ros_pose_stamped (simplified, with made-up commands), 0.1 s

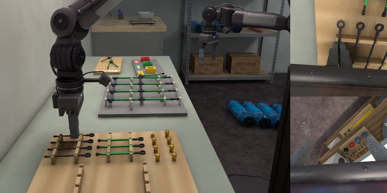R 352 -148 81, 0 0 -100, 0 100 0, 110. L 301 685 42, 0 0 -100, -68 73 0, 2. Base. Camera -298 1130 412, 59 -73 -35, -78 -63 0
right_pose: {position: {x: 0.3516, y: -0.1483, z: 0.0810}, orientation: {x: 0.000, y: -1.000, z: 0.001, w: 0.001}}
right_gripper: {position: 0.1100}
left_pose: {position: {x: 0.3014, y: 0.6854, z: 0.0419}, orientation: {x: -0.366, y: 0.931, z: 0.000, w: 0.002}}
left_gripper: {position: 0.0018}
base: {forward: 0.0000, left: 0.0000, turn_left: 0.000}

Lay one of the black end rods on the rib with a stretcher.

right_pose: {position: {x: 0.3515, y: -0.1482, z: 0.0811}, orientation: {x: 0.000, y: -1.000, z: 0.000, w: 0.001}}
left_pose: {position: {x: 0.3009, y: 0.6853, z: 0.0465}, orientation: {x: -0.365, y: 0.931, z: 0.000, w: 0.003}}
left_gripper: {position: 0.0000}
base: {forward: 0.0000, left: -0.0001, turn_left: 0.000}
